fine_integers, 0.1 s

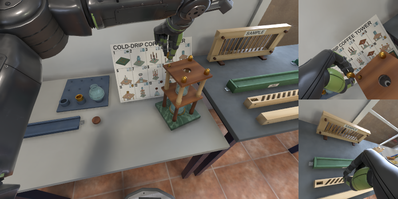R 522 -482 1093, -1 0 -100, 94 -35 -1, 0, tips 14 41 123, 18 52 126, 7 44 68, -10 41 61, -22 40 55. L 544 -63 1043, 3 1 -100, -97 -26 -3, 9, tips 15 -35 124, 24 -59 125, 6 -59 125, -10 -42 56, -22 -42 51. Base. Camera 101 -2 1303, 66 2 -75, 2 -100 0
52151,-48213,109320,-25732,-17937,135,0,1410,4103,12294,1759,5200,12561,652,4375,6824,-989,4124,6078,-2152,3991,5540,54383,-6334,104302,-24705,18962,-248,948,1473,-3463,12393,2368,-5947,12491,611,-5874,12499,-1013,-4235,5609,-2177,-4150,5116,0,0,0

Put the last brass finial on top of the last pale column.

52173,-48149,109339,-25738,-17945,140,0,1541,4401,12198,1803,4886,12445,651,4376,6857,-999,4158,6120,-2121,3994,5542,54730,-6862,103657,-24728,18923,-361,0,1693,-5267,11732,2167,-4942,12123,556,-5039,12142,-1061,-4191,5657,-2121,-4106,5148,0,1,1
